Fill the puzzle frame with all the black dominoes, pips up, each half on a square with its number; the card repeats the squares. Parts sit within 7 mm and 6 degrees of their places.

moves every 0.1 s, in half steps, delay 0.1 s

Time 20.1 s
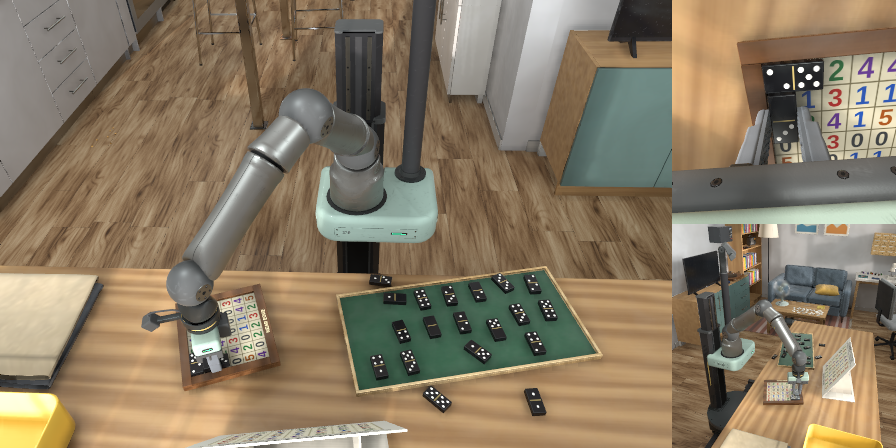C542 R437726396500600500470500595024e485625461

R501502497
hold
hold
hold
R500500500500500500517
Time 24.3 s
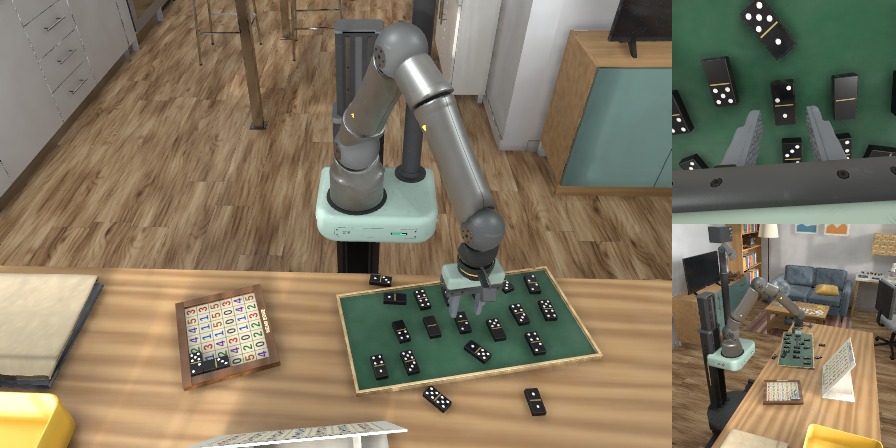C542 R564720421500600500401500485041e530605484

R500540500
R500528500
R500516500
hold
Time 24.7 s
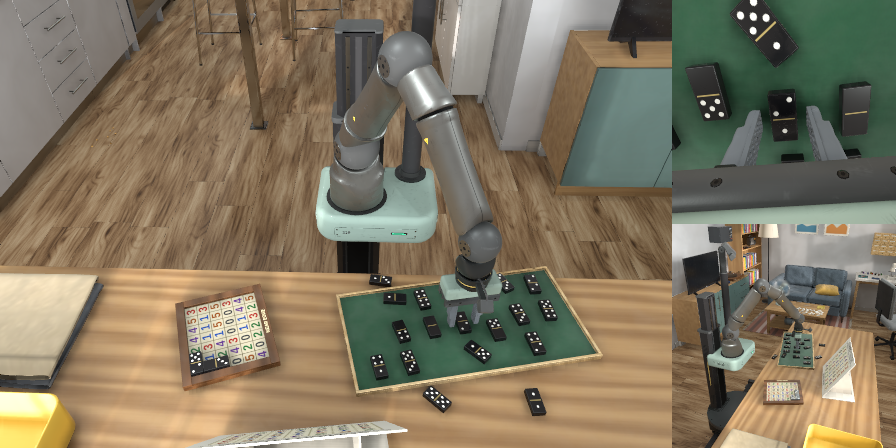C542 R564728421500600500401500485041e531608480

hold
hold
R500500500500500500475
hold
hold
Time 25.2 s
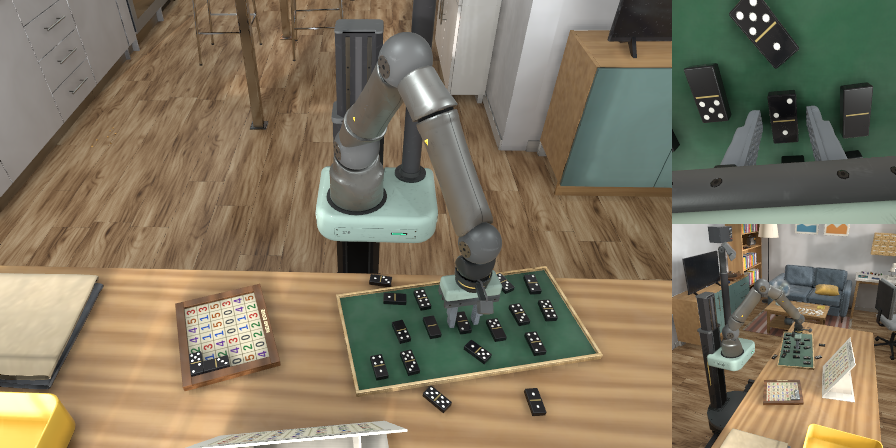C542 R564728421500600500401500485028e531608479

hold
R500496500
R498480501
R493464500500498500500
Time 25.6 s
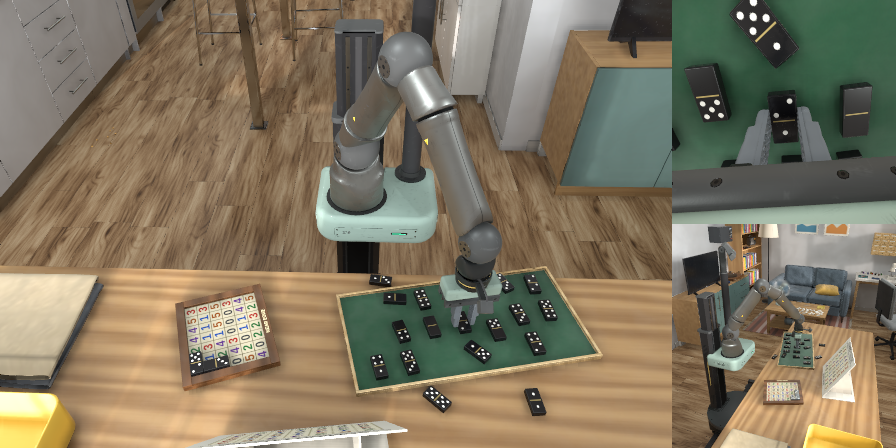C542 R564727421500600500401500485024e531608480

R466458495500484500500
R437462489500470500500
R415476486500464500500
R403490486500464500500
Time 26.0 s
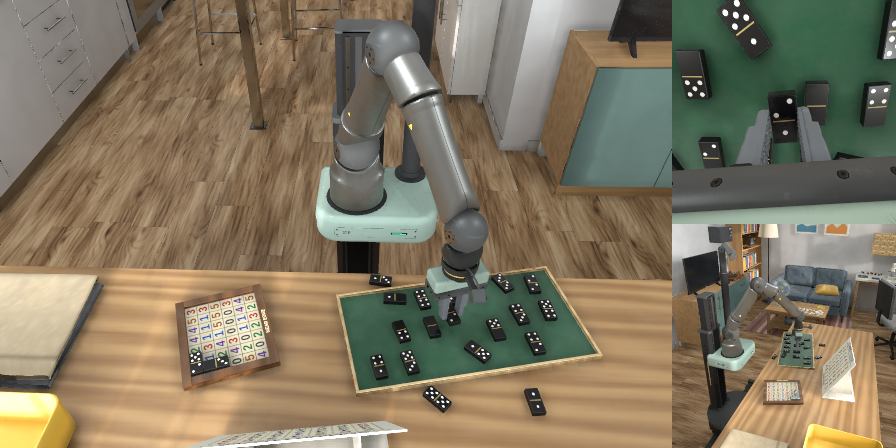C542 R554719420500600500405500470024e525604484

R397498485500464500500
R396500486501462502500
R397500485501462502500
R397500485500464500500
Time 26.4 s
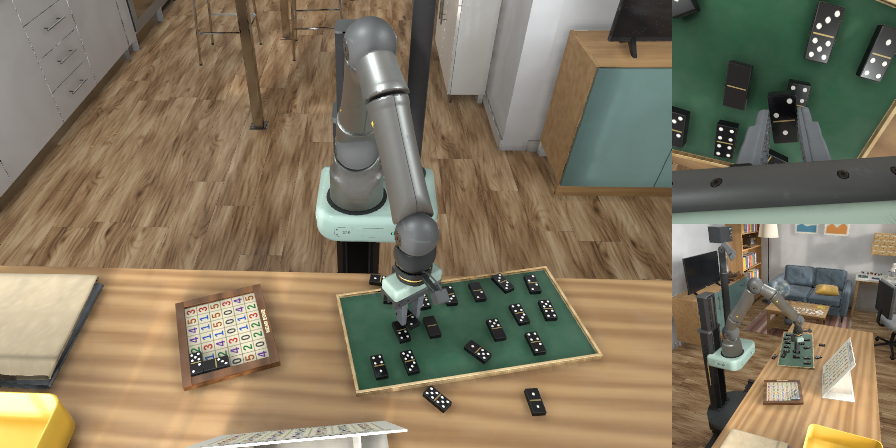C542 R531718417500600500417500444024e515603485

R397500485500464500500
R397500485500462500500e465504496
R396500483498462501500
R397500485498464501500
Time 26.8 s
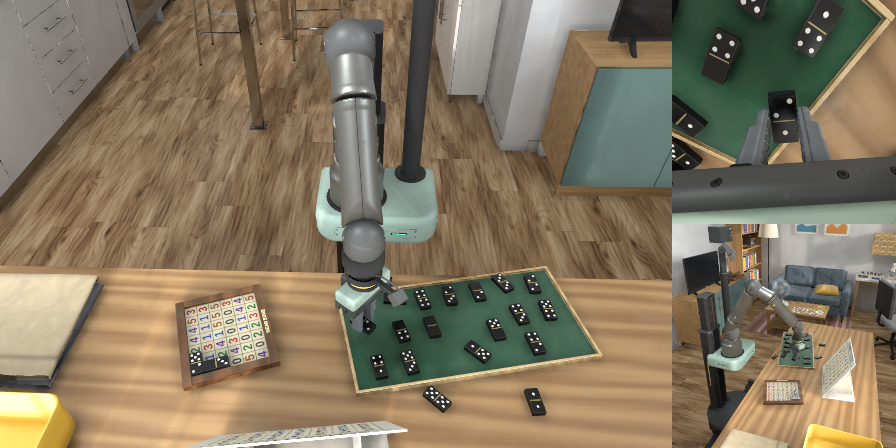C542 R505718413500600500439500421024e504603484

R397500485500464500500
R396500483500462500500
R397500485501462502500
R397500485498464501500
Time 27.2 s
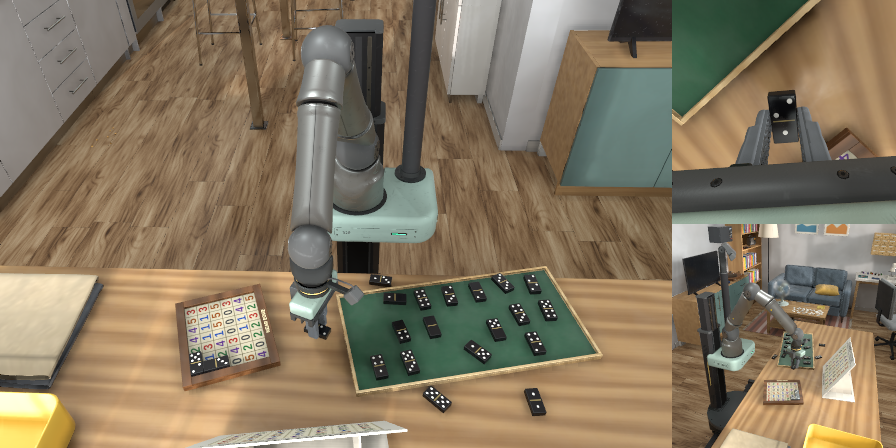C542 R485718410501600500461501408024e496605482

R397500485498464501500
R397500485500462500500
R399500484500462500500
R397502485498464501500
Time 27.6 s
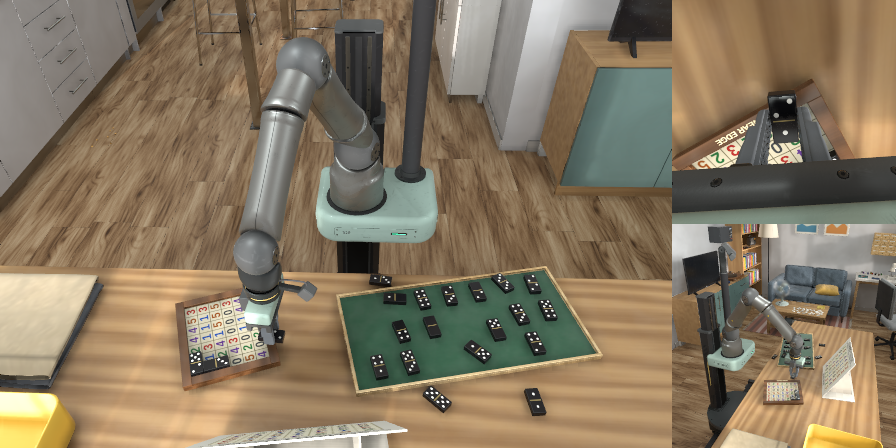C542 R462718407501600500489501401024e484610480

R400504485498464501500
R407508486500464500500
R428514489500464500500
R451518492498466501500
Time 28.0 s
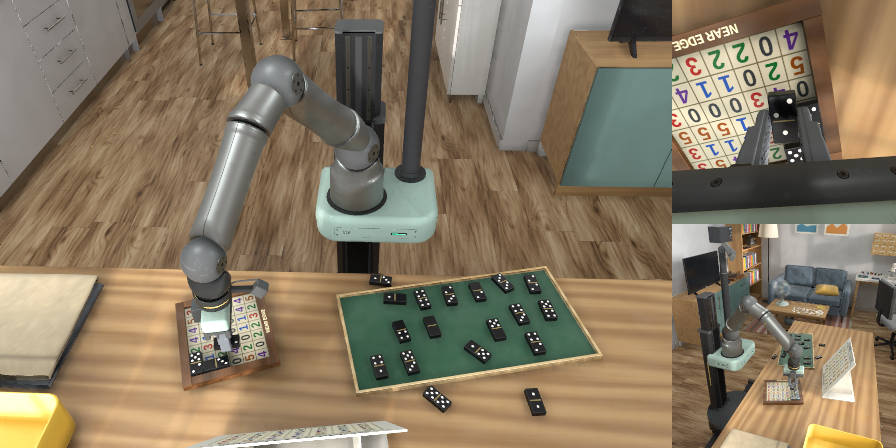C542 R439720404501600500520500402024e469618477

R475510497499478503500
hold
R502500499
hold
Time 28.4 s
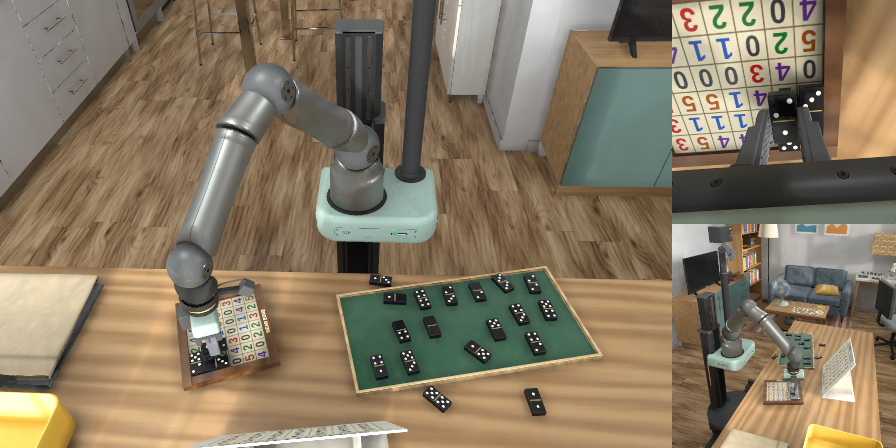C542 R436722403500600500530500405024e467620477

hold
hold
R500510500
R500518500
R498518497
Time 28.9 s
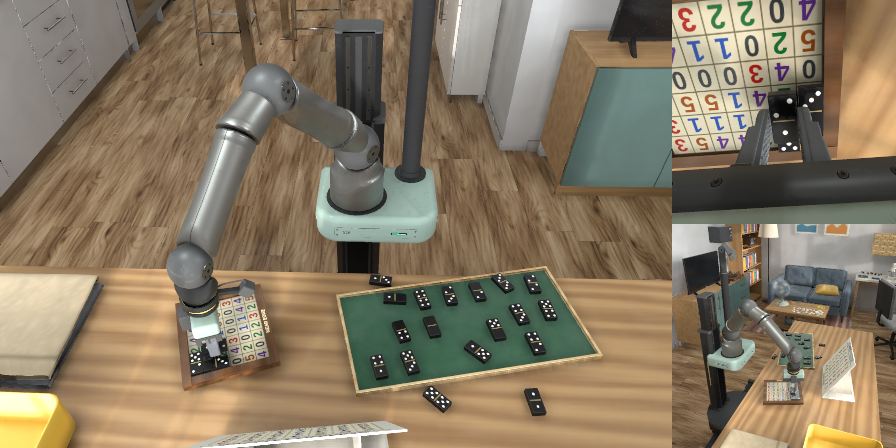C542 R436723403500600500529500404024e467621476

R496512493
hold
hold
hold
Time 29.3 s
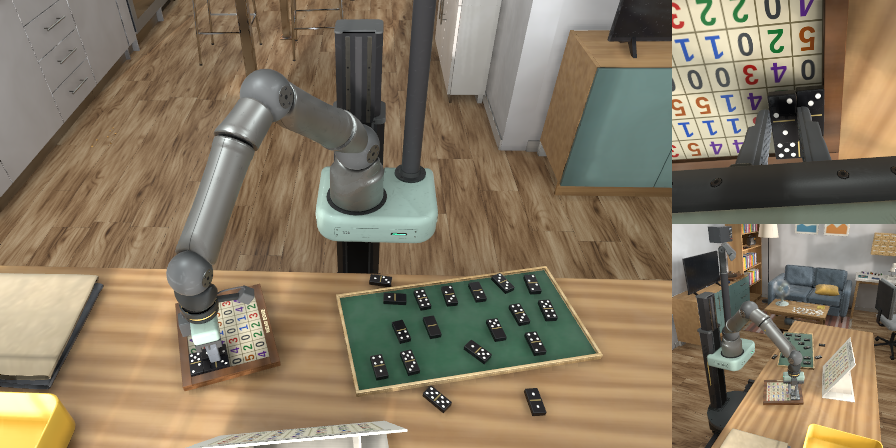C542 R435725402500600500529500404024e466622475

R500500500500502500540
R500500500500502500540
R500500500500500500540
R500500500500498500514
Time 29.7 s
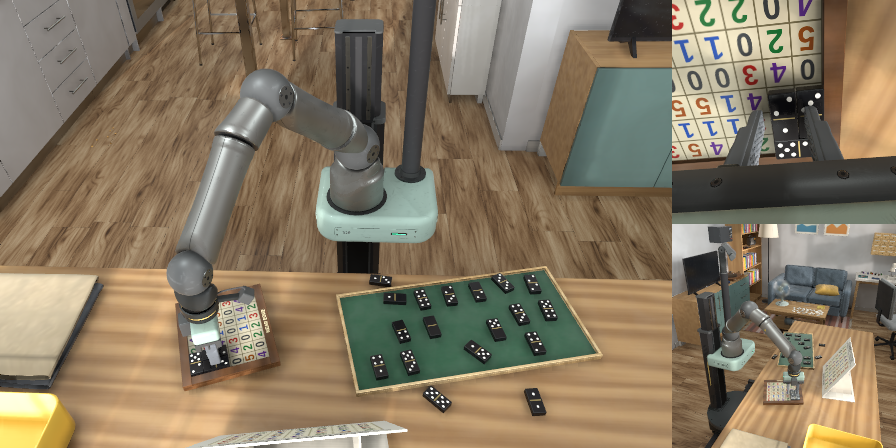C542 R435725402500600500529500404053e466622475

hold
hold
R502490499
R503472501
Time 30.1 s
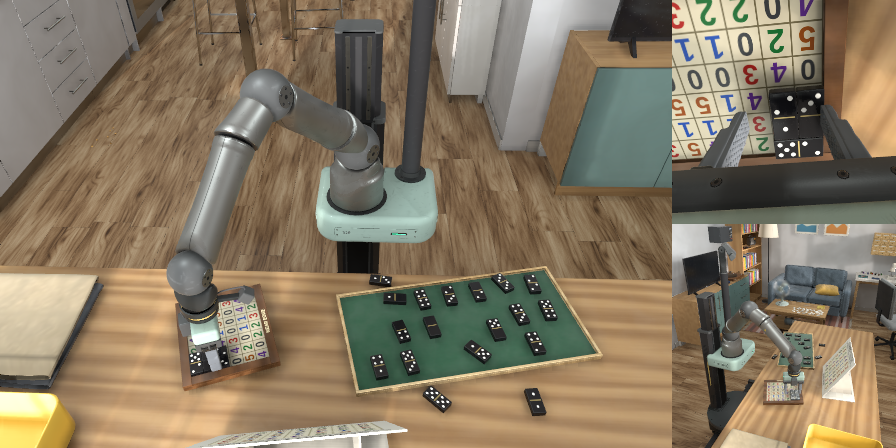C542 R435725402500600500529500404067e466622475

R520462506500510500500
R550464517500524500500
R577474524500542500500
R592486529500560500500
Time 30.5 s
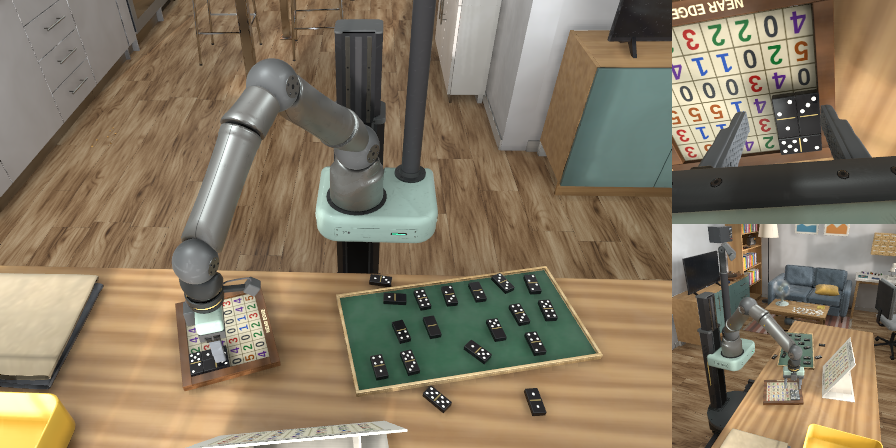C542 R443718404500600500517500401067e474614479

R597496530500570500500
R598500532502578499500
R600500531502582499500
R600500531500582500500
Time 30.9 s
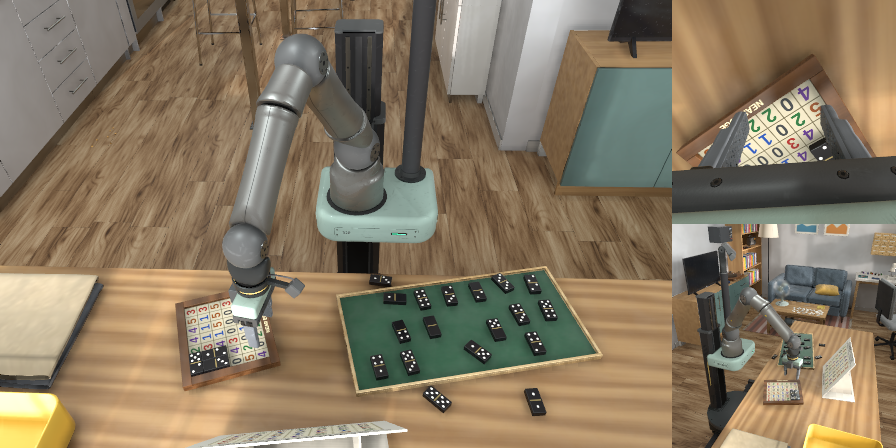C542 R465717411500600500462500408067e488606483

R600500531500582500500
R600500531502584499500
R600500531502584499500
R598500532500584500500
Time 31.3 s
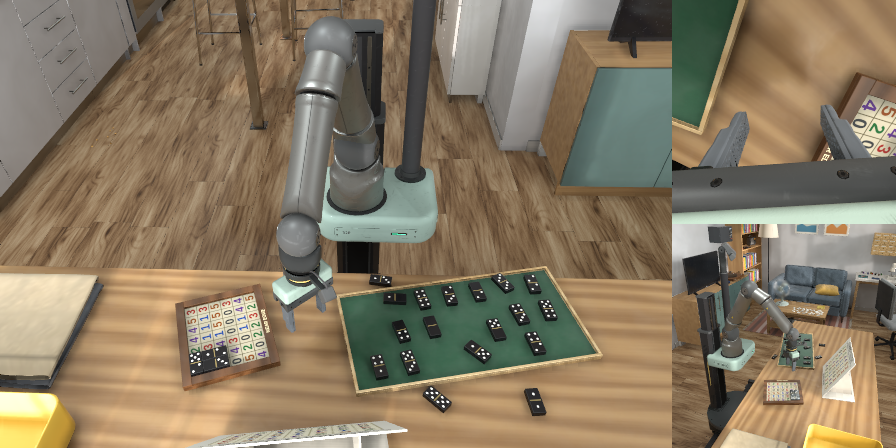C542 R485717417500600500419500442067e498602487

R598500532500584500500
R598500532500582500500
R600500531499582498500
R600500531499584498500
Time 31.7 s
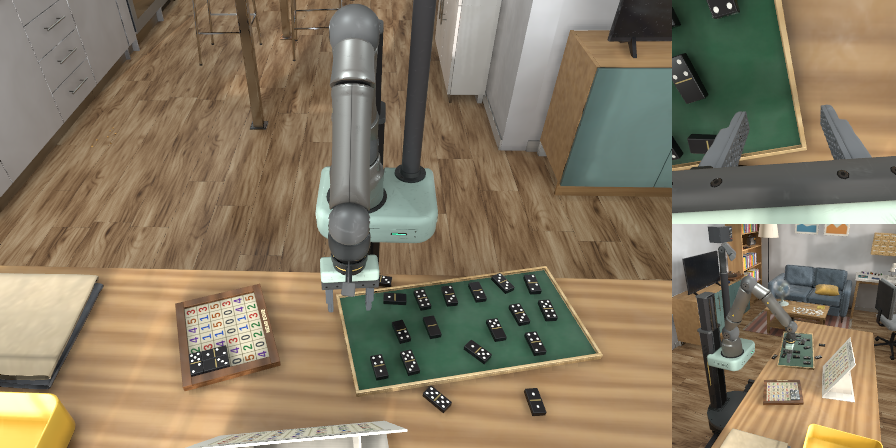C542 R507717424499600500400499502067e509599492

R598500532502584499500
R600500531502584499500
R600500531500582500500
R599500529500582500500
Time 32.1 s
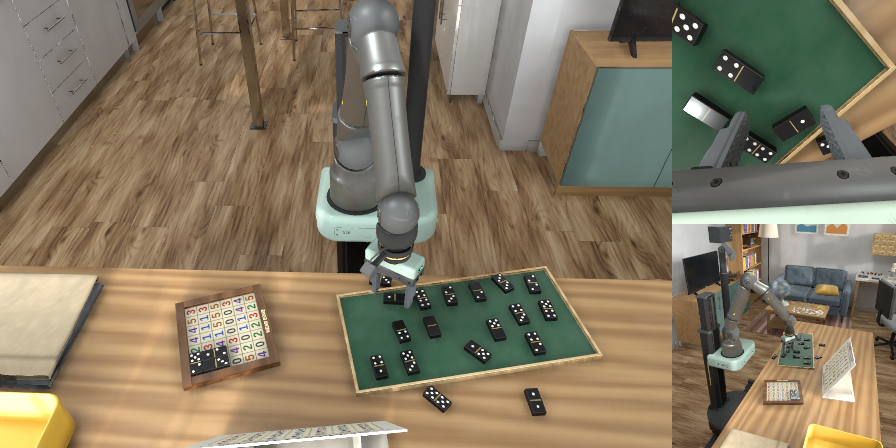C542 R529717431500600500422500562067e518597497

R597502530499578498500
R592504529499570498500
R581508526500556500500
R561516519502540499500
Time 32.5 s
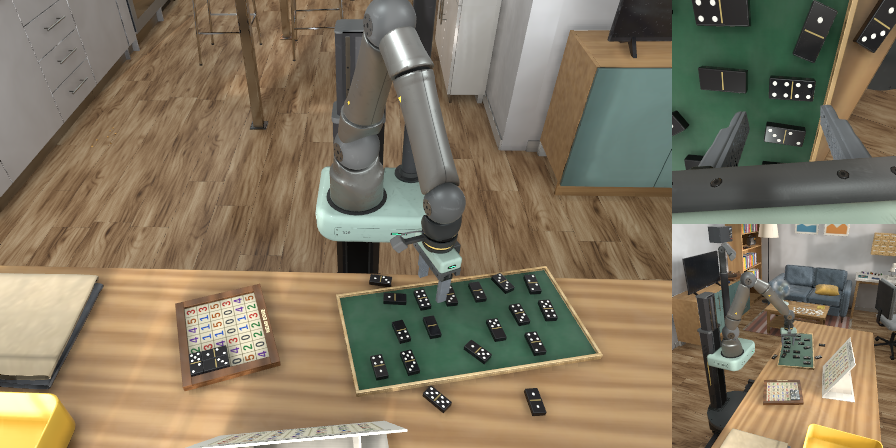C542 R551717437500600500469500595067e526598499

R535514512501524497500
R514506503
hold
hold
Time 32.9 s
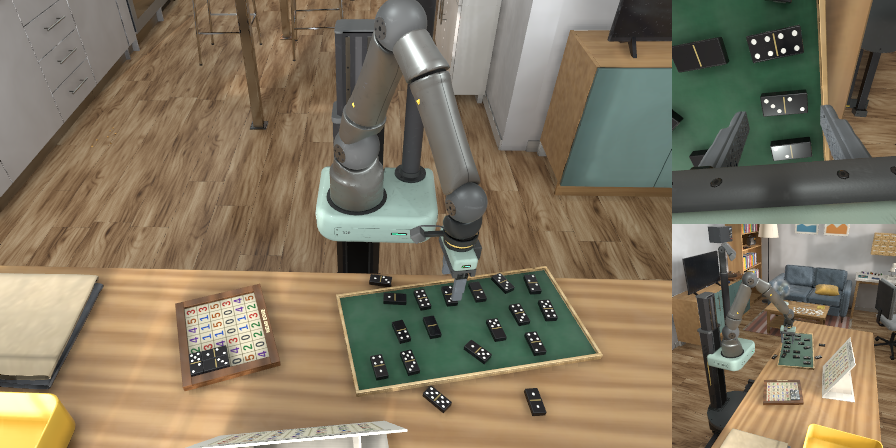C542 R560720440500600500489500599067e530599499

hold
R500520500500500500490
R500540500500498500500
R500542500
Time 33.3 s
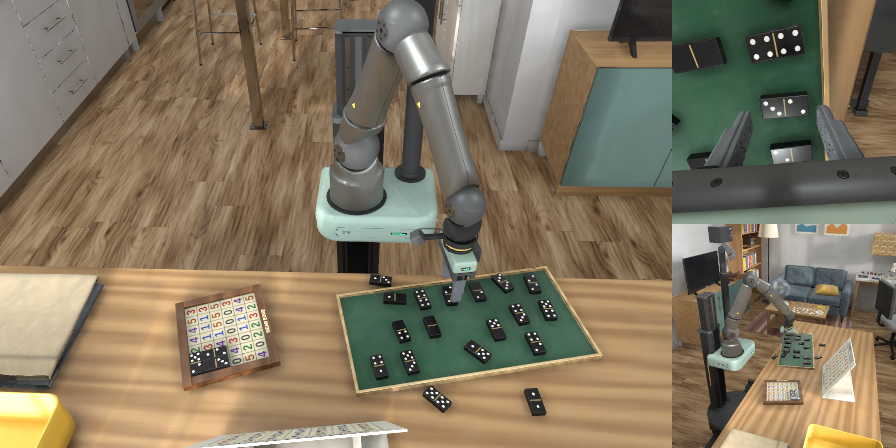C542 R560723440500600500489500599057e531599498

R500528500
R500514500
R500506500
hold
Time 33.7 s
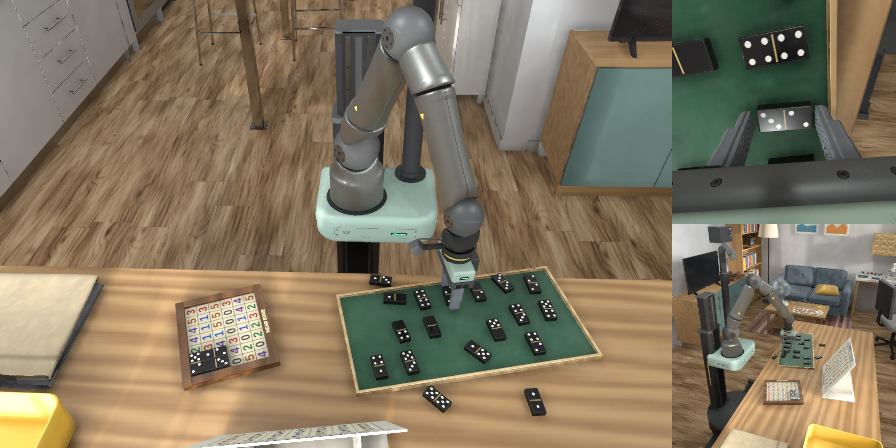C542 R560728440500600500488500599057e533601494

hold
R500498500500500500485
hold
R500500500
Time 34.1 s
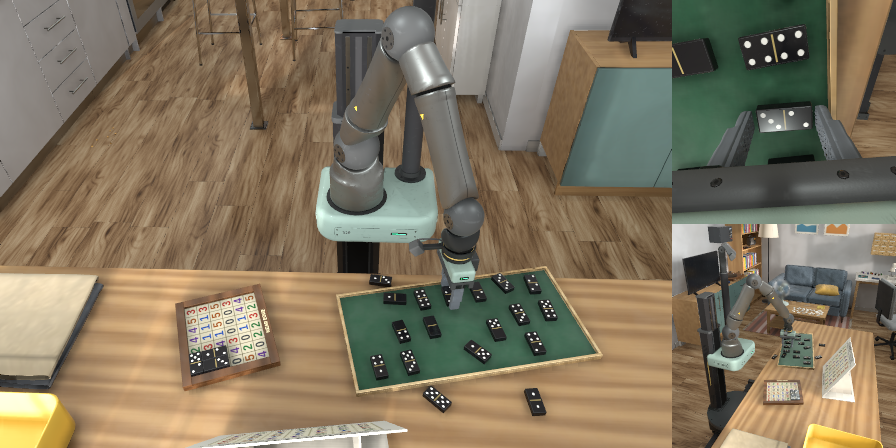C542 R560728440500600500488500599051e534601494

hold
R500498500
R498480501
R492462498
R464458491500492500500
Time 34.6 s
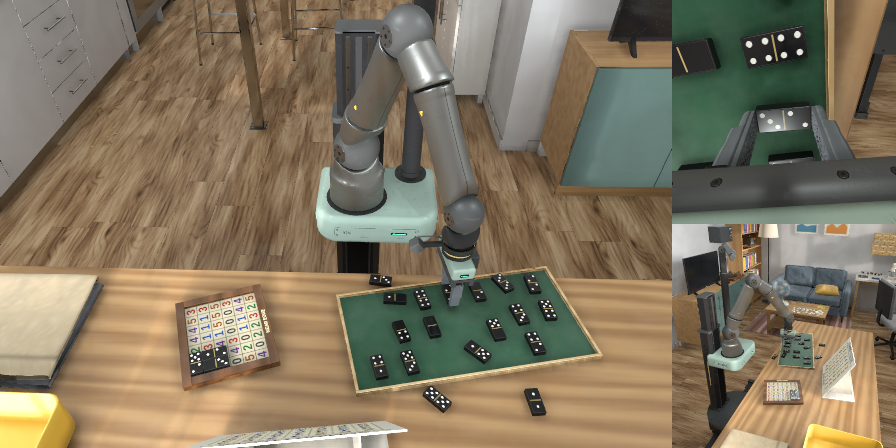C542 R559725440500600500488500599050e533601495

R434462484501482502500
R411476476500474500500
R400492474500466500500
R393500473500460500500
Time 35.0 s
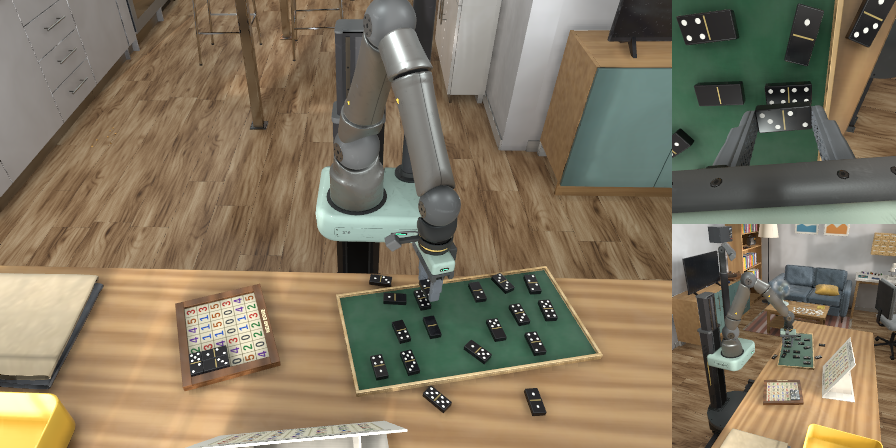C542 R541719435500600500469500595050e523597498

R393500473500458500500
R395500472499458503500
R395500472499456503500
R393500473500456500500
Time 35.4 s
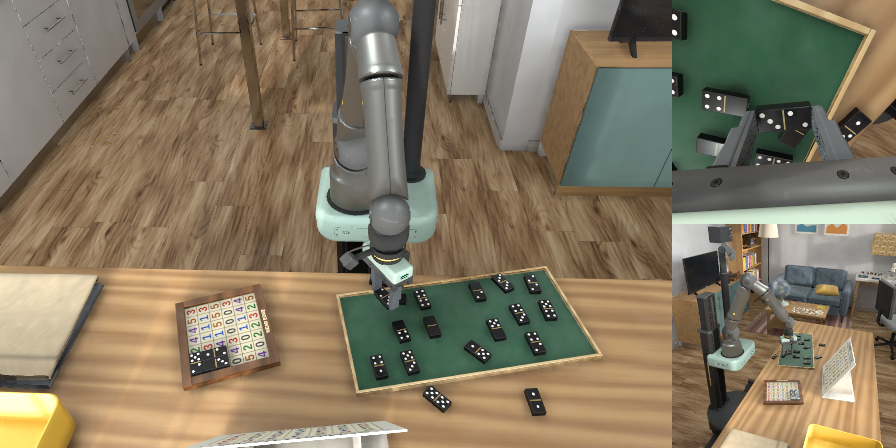C542 R517718429500600500439500580050e515598495

R393500473500456500500
R393500473500456500500
R395500472500456500500
R395500472498456501500
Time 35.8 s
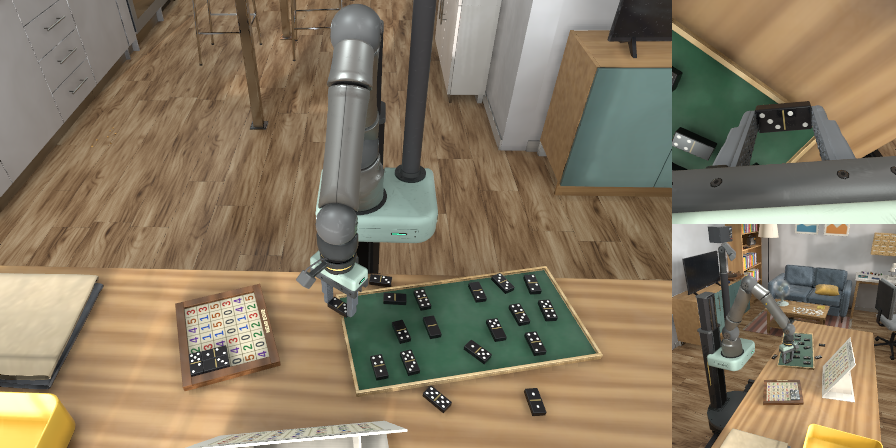C542 R496719424501600500419500559050e509599491

R395500472499456503500
R393500473501456502500
R393500473500456500500
R393500473498456501500
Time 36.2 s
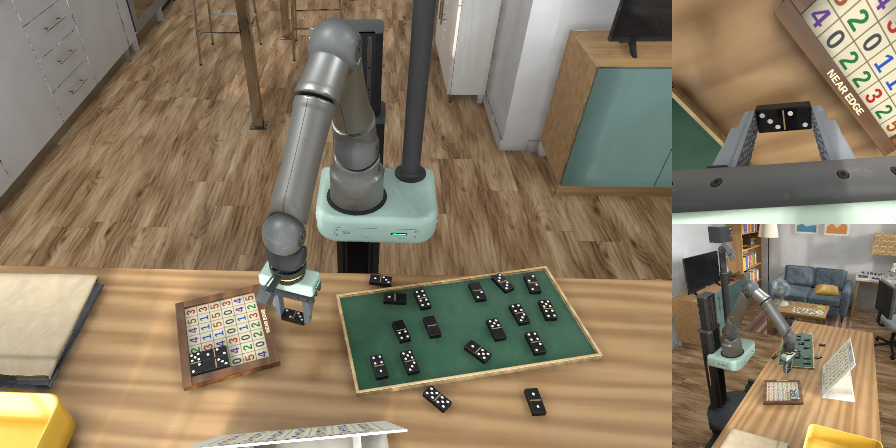C542 R469718418500600500403500524050e496604484

R395500472498456501500
R395500472500456500500
R396500474500458500500
R398504475498462501500
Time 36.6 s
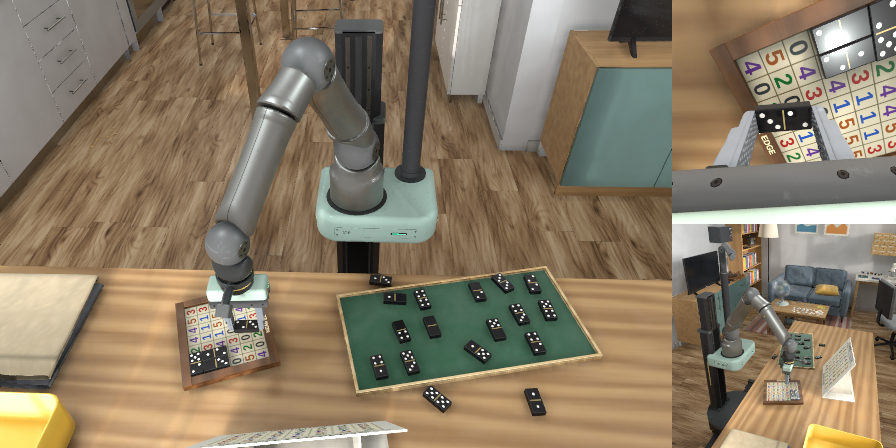C542 R449718413501600501400501494050e486609479

R404508476498468501500
R425514480500476500500
R450518486500484500500
R475512494
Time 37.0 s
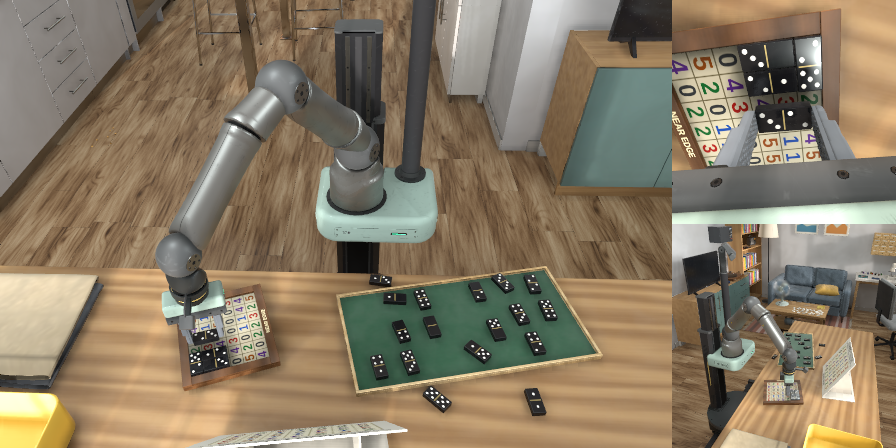C542 R429721408501600500404501471050e472619474

R492504498499498503500
R500500500
R501500502500500500500
R500502500
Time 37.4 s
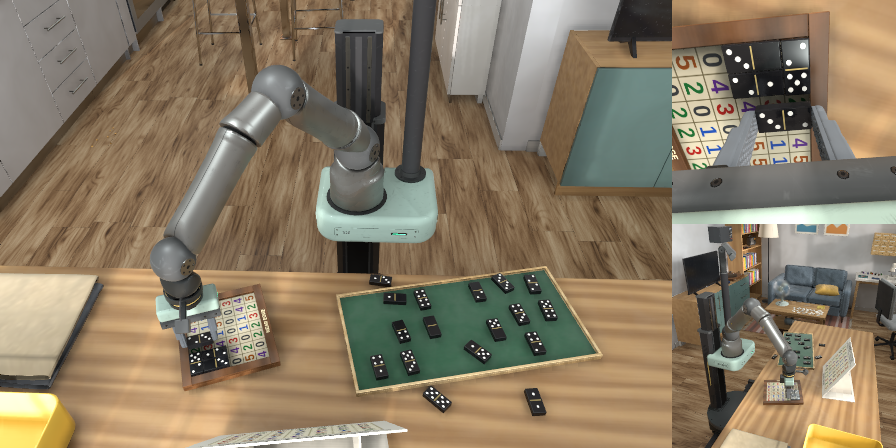C542 R428722407500600500404500471050e472620473

R502508499
R503514498
R502520496
R500522496
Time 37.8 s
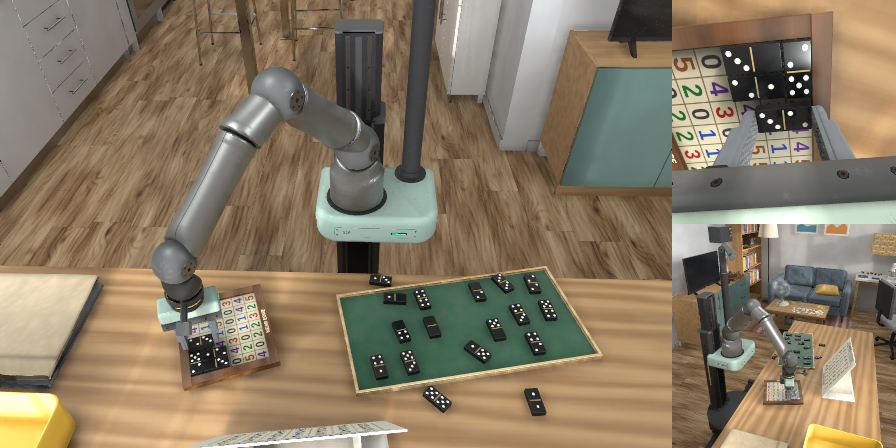C542 R428724407500600500404500471050e472620473

R498514497
R496504498
hold
hold
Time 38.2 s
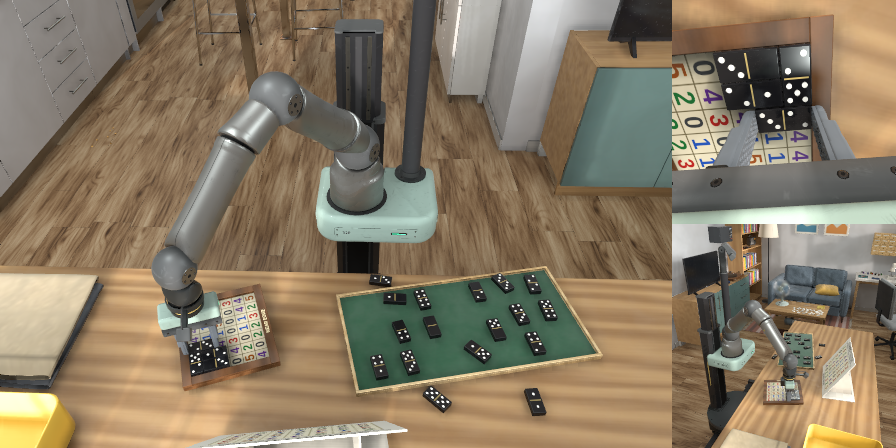C542 R427727406500600500404500471050e471622471

hold
R500500500500500500510
R500500500500500500509
hold
hold
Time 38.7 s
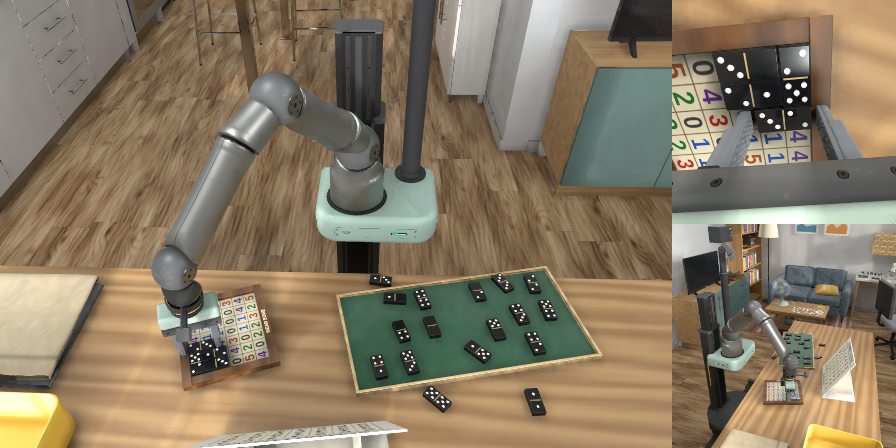C542 R427727406500600500404500471059e471622471

R500490500
R503472501
R519458505
R549458512500502500500
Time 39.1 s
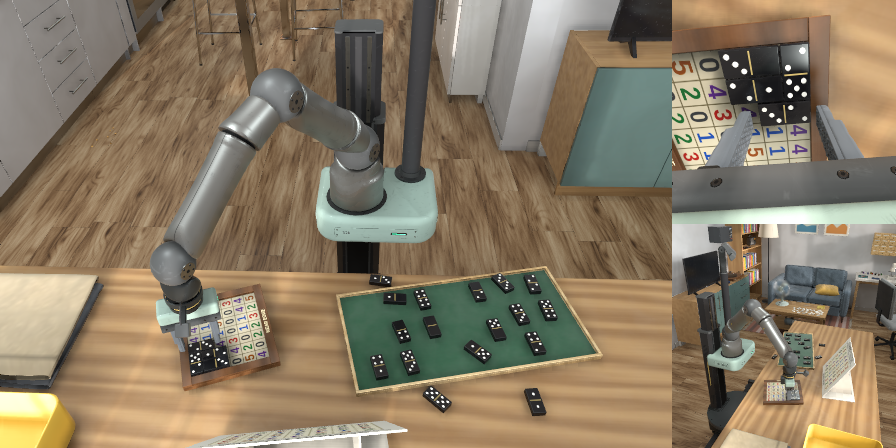C542 R428722407500600500404500471059e471621472

R577468519
R594484525
R602496525500502500500
R604498526
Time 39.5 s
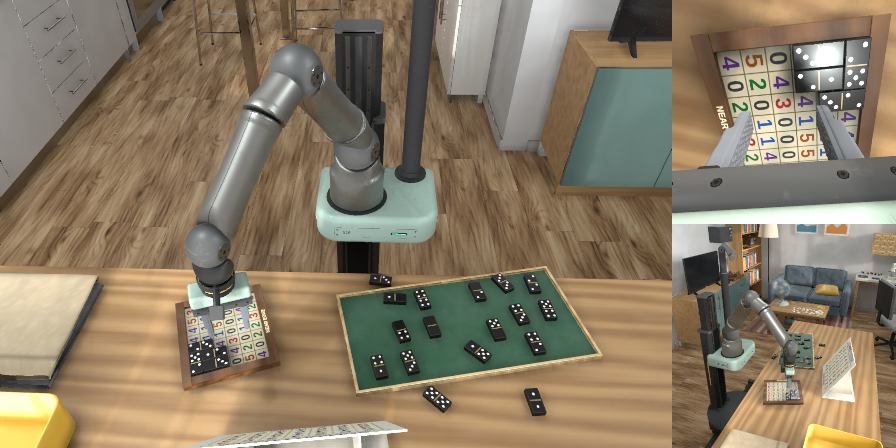C542 R449717412500600500404500472059e484610480

R605498528502502499500
R604500529502502499500
R603500527500502500500
R604500526500502500500
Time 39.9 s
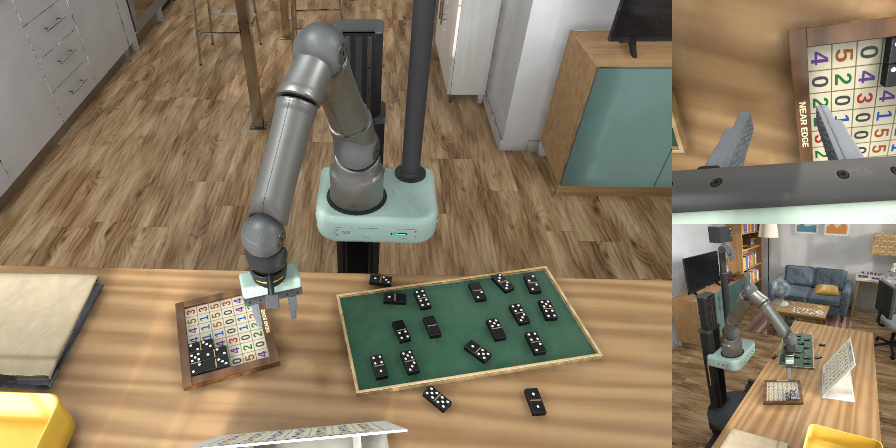C542 R469717417500600500404500473059e492605485

R604500526
R604500526501502497500
R603500527
R603500527500502500500
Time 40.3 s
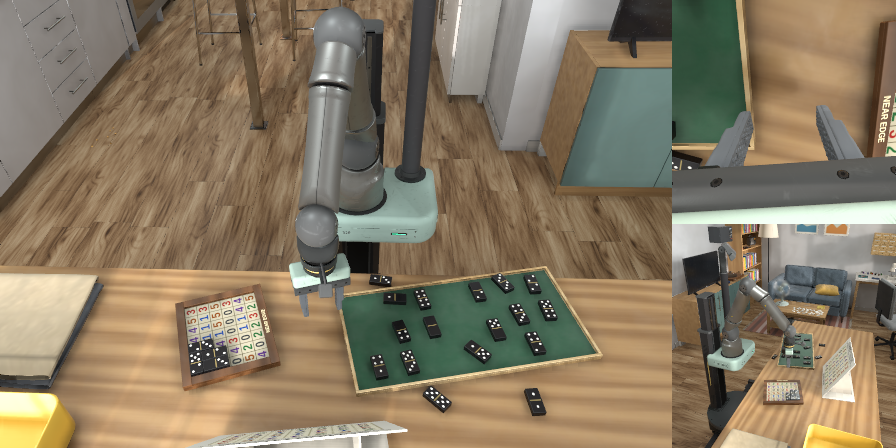C542 R493717423500600500403500475059e501600491

R604500526500502500500
R604500526502502499500
R604500526502502499500
R603500527500502500500
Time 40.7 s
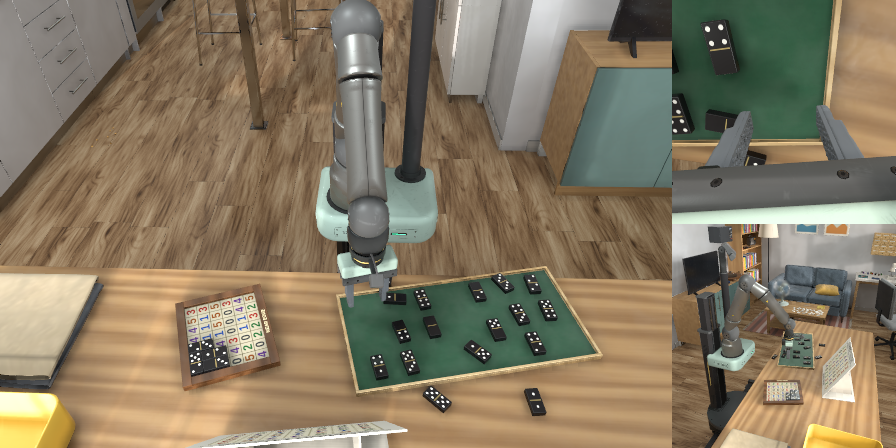C542 R519717429500600500403500477059e511598496

R600502526500502500500
R599504525
R585510521499502498500
R563516516
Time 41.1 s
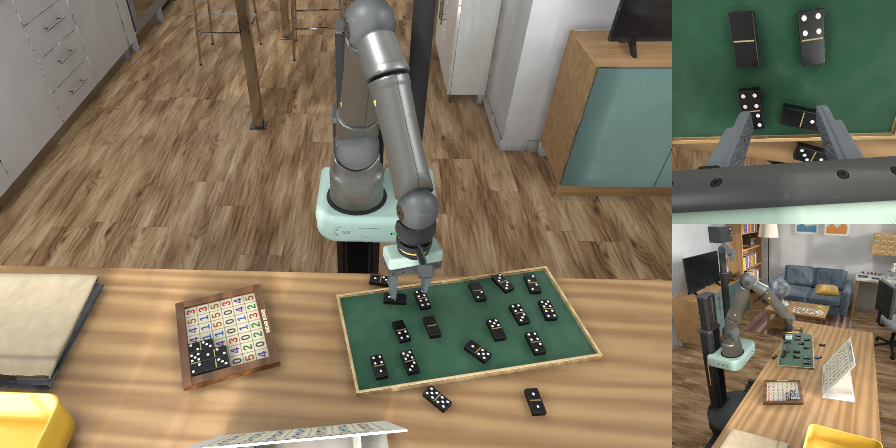C542 R540718434500600500402500478059e517597496

R537514511
R515506505
hold
R500500500
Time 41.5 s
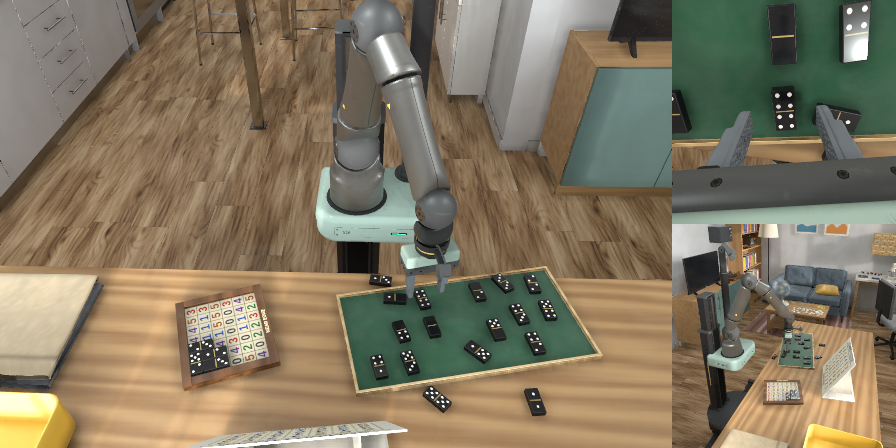C542 R545720436500600500402500478059e518598495

hold
R500512500500500500482
R500530500
R499538498
R499534498
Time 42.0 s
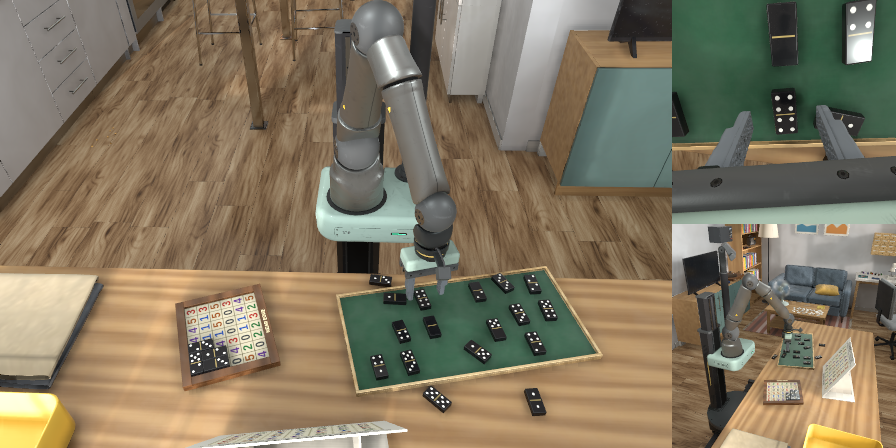C542 R545723436500600500402500478059e519599493

R500522500
R500510500
R500502500
hold
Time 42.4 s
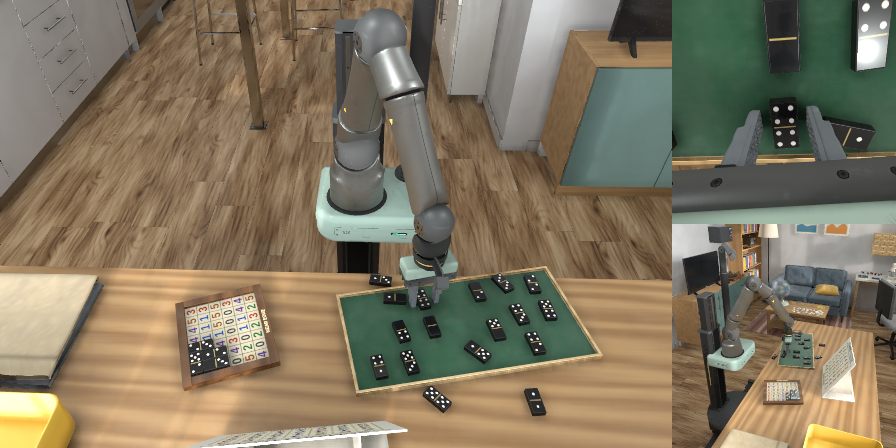C542 R545728436500600500402500478041e520601489

hold
hold
hold
R500500500500500500475
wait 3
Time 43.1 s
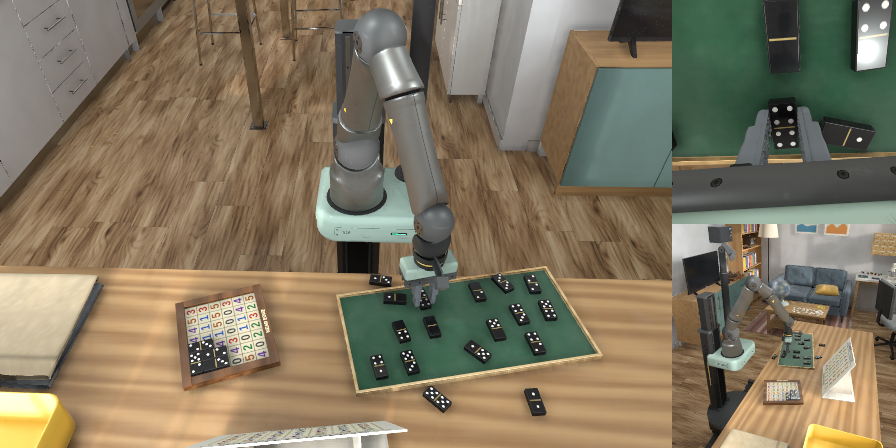C542 R545728436500600500402500478024e520601489

R500488500
R497470499
R479460496
R447460490
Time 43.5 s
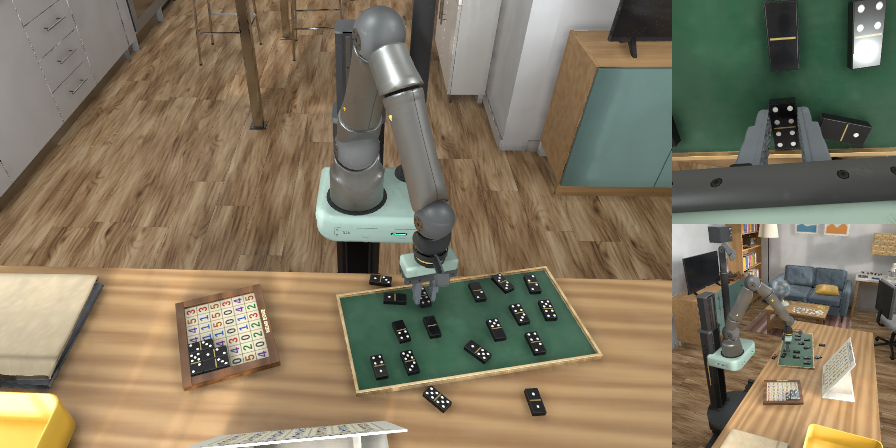C542 R544724436500600499402500478024e518599493

R418468484
R403484482
R394496480503498501500
R392500479501496502500
